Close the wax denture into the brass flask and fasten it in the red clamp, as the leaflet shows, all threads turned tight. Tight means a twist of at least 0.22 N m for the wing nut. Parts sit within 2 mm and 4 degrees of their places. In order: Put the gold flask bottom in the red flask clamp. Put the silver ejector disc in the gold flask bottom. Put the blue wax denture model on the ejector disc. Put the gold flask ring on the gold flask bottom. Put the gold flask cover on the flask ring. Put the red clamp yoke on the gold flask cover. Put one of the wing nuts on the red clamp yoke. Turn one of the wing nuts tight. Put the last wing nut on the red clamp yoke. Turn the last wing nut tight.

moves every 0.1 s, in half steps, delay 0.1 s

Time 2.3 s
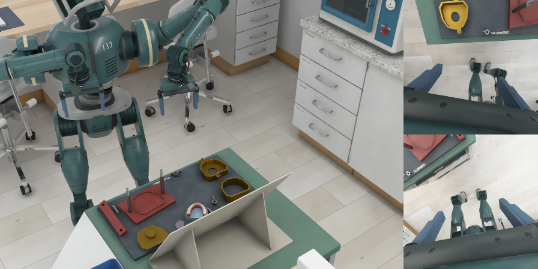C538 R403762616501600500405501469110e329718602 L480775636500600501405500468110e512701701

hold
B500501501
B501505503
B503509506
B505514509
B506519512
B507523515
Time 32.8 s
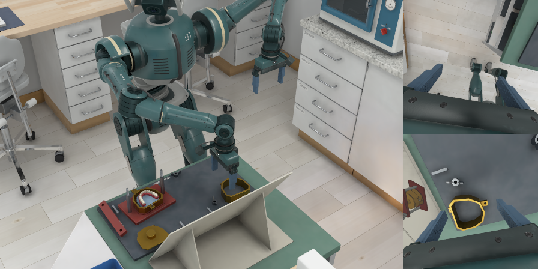C538 R523812586499600500450499587100e453744602 L562775674500600501418500443110e574701745

R529522502
R510510499
R502502498
R500500500500500498500
hold
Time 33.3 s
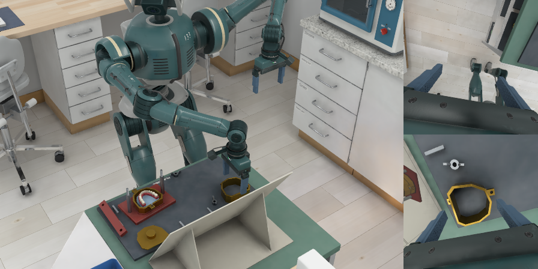C538 R528816587499600500451500587100e457747604 L562775674500600501418500443110e574701745

hold
R500510500
R500522502
R499528504
R500526502
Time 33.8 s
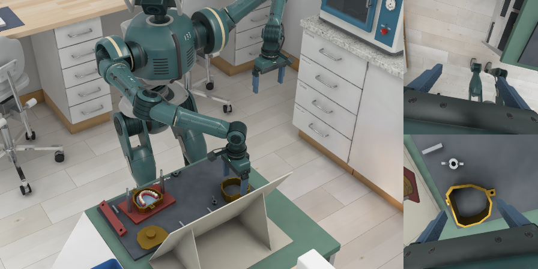C538 R528820587500600500451500587100e457749604 L562775674500600501418500443110e574701745

R500520500
R500514500
hold
hold
R500500500500500500460
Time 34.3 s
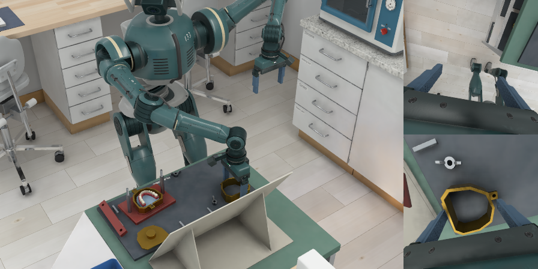C538 R528823587500600500451500587100e458750604 L562775674500600501418500443110e574701745

R500500500500500500460
R500500500500500500460
R500500500500500500460
R500500500500500500490
R500500500500500500490
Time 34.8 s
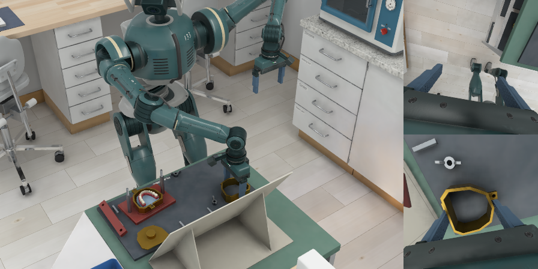C538 R528824587500600500451500587085e458750604 L562775674500600501418500443110e574701745

R500496498500500500490
R496484499
R490466498
R471446494
R450432489
R433428486500498500500
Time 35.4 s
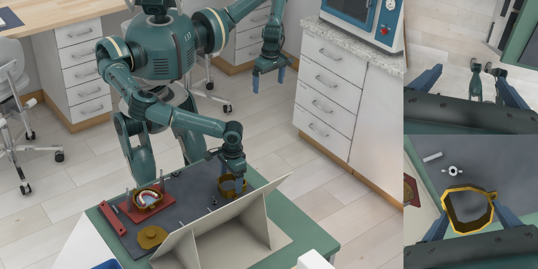C538 R522813586500600500451500587085e450744600 L562776674500600501418500443110e574701745

R423428485500494500500
R419434486500494502500
R417436484502494502500
R414442482502492500500
R410444481500494500500
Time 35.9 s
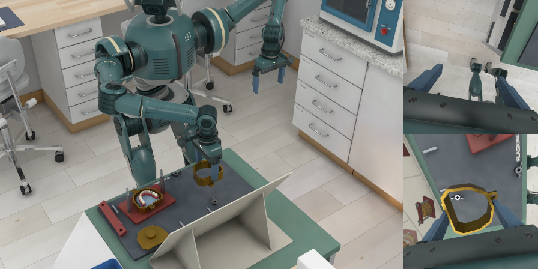C538 R500796581500600500446500584085e426734594 L562776674500600501418500443110e574701746

R410448481500494500500e413474501
R406452481500492502500e412476507
R404462482500494502500
R402474480502494500500
R404490480502494500500
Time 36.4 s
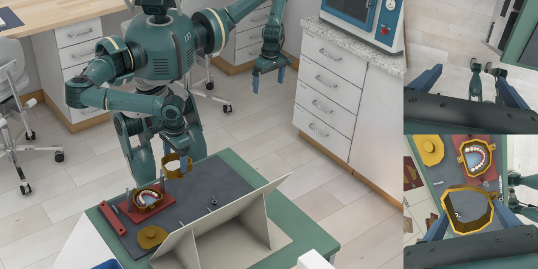C538 R474785576500600500441500580085e401730596 L562775674500600501418500443110e574701746

R410510481500494502500
R427536484500494502500
R442560488500494500500
R461576494500494500500
R477580497500494500500e484520504
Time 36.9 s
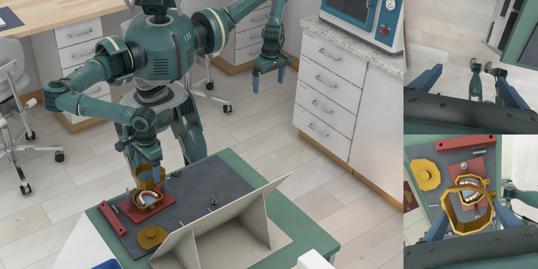C538 R455798572500600500436500577085e386737600 L562775674500600501418500443110e574701746

R490566499
R496542499
R498520500
hold
hold
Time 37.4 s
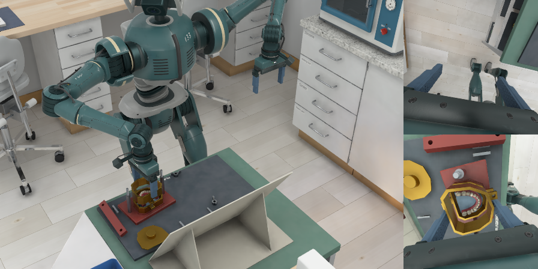C538 R454809572500600500435500576085e386740600 L562775674500600501418500443110e574701746

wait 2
R500498500
R500500500
R500504500
R500508502
R500510502
R500508500
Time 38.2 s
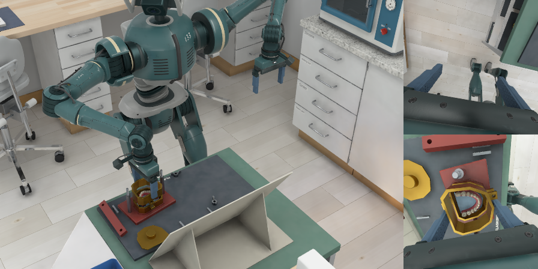C538 R454810572500600500435500576085e386741600 L562775674500600501418500443110e574701746

R500508500
R500508500
R500508500
R500504500
hold
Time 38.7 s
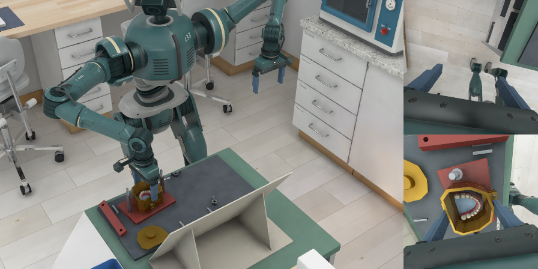C538 R454813572500600500435500576085e386742600 L562775674500600501418500443110e574701746

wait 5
R500498502
hold
hold
R500502502500500500510
hold
hold
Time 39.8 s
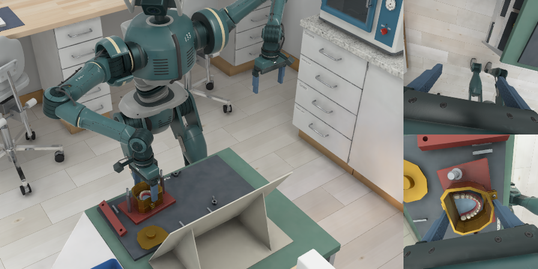C538 R454813572500600499435500576094e386742600 L562775674500600501418500443110e574701746

hold
R500498500
R500486500
R502472498
R503464492
R503462479500500500460
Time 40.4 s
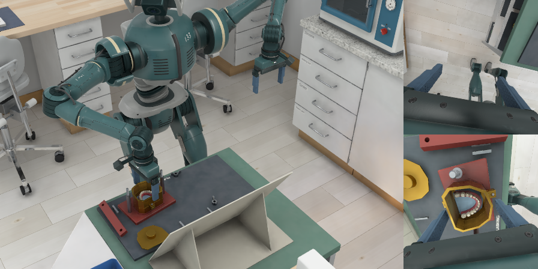C538 R454809572500600500435500576095e386740600 L562775674500600501418500443110e574701746

R507466454500502500460
R512474430500504500460
R515488413500506500461
R517502407500506500500
R517518407498506500500
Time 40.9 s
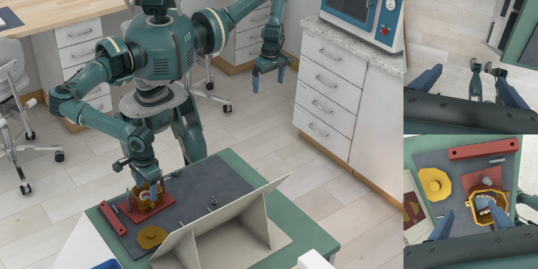C538 R457803555500600500438500578061e397739596 L562775674500600501418500443110e574701746

R515532411498506500500
R514548427498506500500
R510558446498506500500
R505552467
R502540484
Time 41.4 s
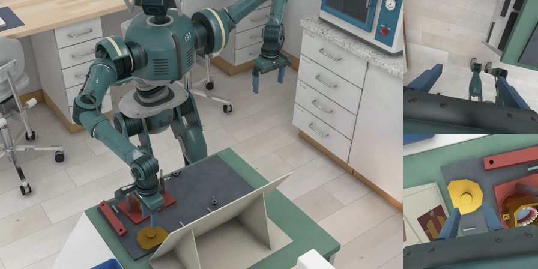C538 R460814536500600501442499582044e414747593 L562775674500600501418500443110e574701746

R501522494
hold
hold
hold
R498510502
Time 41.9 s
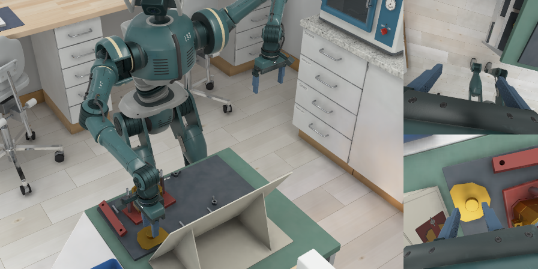C538 R460818535500600500442500582044e415749593 L562775674500600501418500443110e574701746

R496520503e500498500
R496526503e504502499
R500524502e504512499
R500518502
R500510500
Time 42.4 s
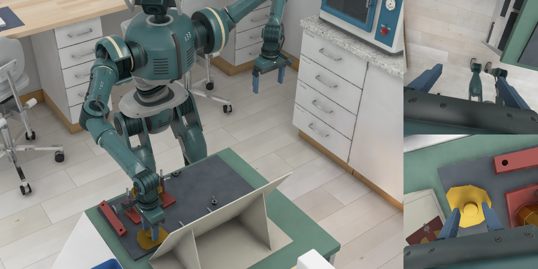C538 R460824535500600500442500582044e416750593 L562776674500600501418500443110e574701745

R500504500
hold
R500500500500500500460
R500500500500502500460
R500500500500502500461
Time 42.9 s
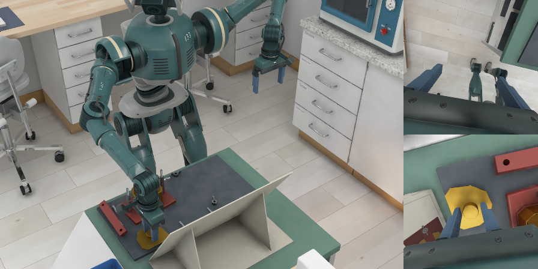C538 R460824535500600500443500582030e416751593 L562775674500600501418500443110e574701745

hold
R500498500
R500484500
R500464500
R501436504
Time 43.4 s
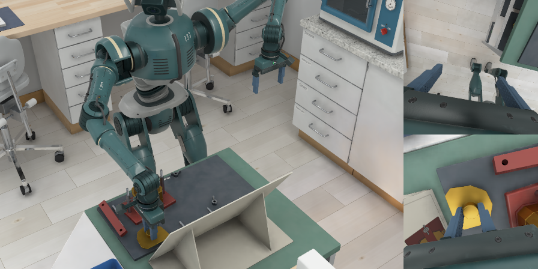C538 R460821535500600500443500582029e415749593 L562776674500600501418500443110e574701745

R498414514500498500500
R494408531
R491412550500496500500
R488420567500494500500
R487430577502494500500
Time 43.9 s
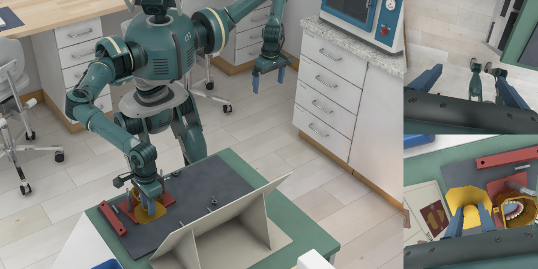C538 R458799546500600499440501580029e402738595 L562775674500600501418500443110e574701745

R486446583
R487464587502496502500e444482520
R486490581e450490519
R488514569502496500500
R491542550502496500500
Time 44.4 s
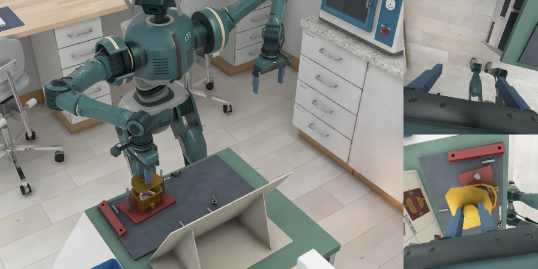C538 R455792567500600499437500578029e387735600 L562775674500600501418500443110e574701745

R495560533500496500500
R497556521
R497538508502498500500
R498520502
hold
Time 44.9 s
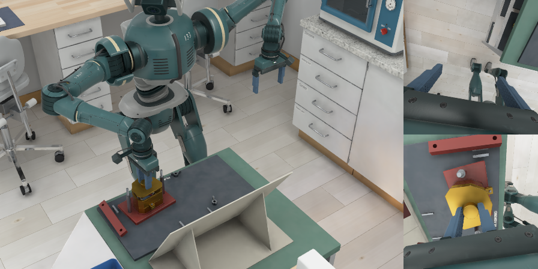C538 R454805572499600500435499576029e385739600 L562775674500600501418500443110e574701745

hold
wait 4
R500498500498500500500
R502500500
R500502500
R500506500
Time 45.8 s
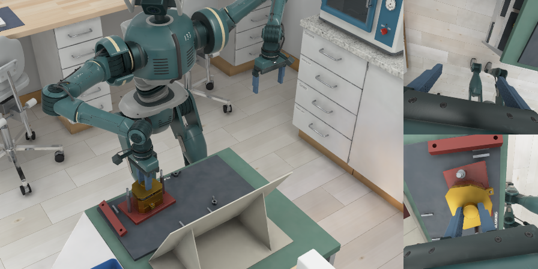C538 R454805571499600499435500576029e386739600 L562775674500600501418500443110e574701745

R500508500
R500510502
R500508502
hold
hold
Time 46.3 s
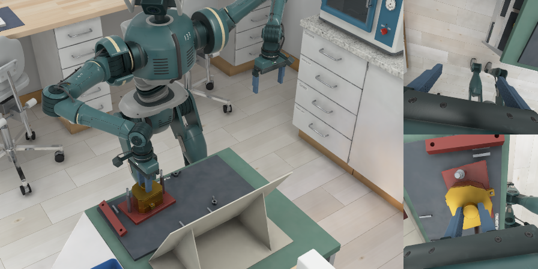C538 R454808571499600499436500576029e386740600 L562775674500600501418500443110e574701745

hold
R500498500
hold
hold
R500500500500500500511
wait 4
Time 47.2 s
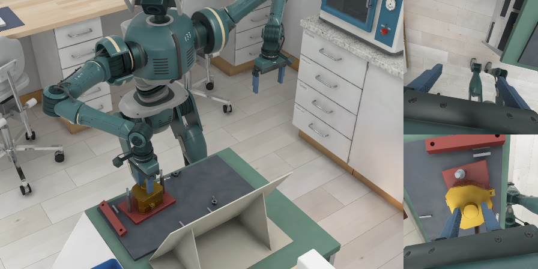C538 R454808571499600499435500576040e386740600 L562775674500600501418500443110e574701745

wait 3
R500494500
R500478500
R495462497500508500500
R482448490500524498500
R467444479501544496500
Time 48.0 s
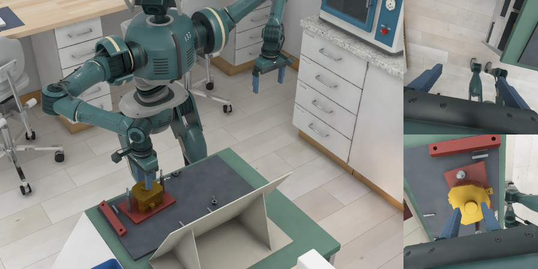C538 R452800570500600499442501582040e384738601 L562776674500600501418500443110e574701745

R451458469509564491500e461492522
R442476460516576486500
R435492455518582485500
R433510455520582487496
R435526457525580488500
